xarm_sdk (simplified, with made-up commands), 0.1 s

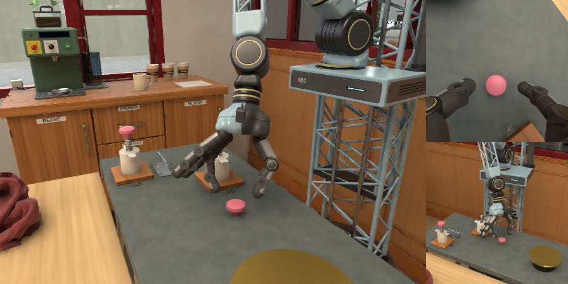R 652 210 67, 34 27 -90, 68 -73 3, 68, tips 0 -47 176, 30 124 157, 0 44 178, -30 125 157. Camera 1034 708 393, -51 -79 -34, -84 55 -2
arm.set_servo_cartesian([652.4, 210.2, 66.6, 177.8, -25.6, 44.0])
arm.set_gripper_position(378)
arm.move_thumb(0.0, -46.7, 176.1)
arm.move_index(30.3, 124.3, 156.9)
arm.move_middle(0.0, 44.4, 178.3)
arm.move_ring(-30.3, 124.8, 156.9)

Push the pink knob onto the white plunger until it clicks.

arm.set_servo_cartesian([653.3, 209.6, 50.9, 177.8, -25.6, 43.9])
arm.set_gripper_position(325)
arm.move_thumb(0.0, -41.7, 176.1)
arm.move_index(30.3, 124.4, 156.8)
arm.move_middle(0.0, 39.4, 178.3)
arm.move_ring(-30.3, 124.5, 157.0)
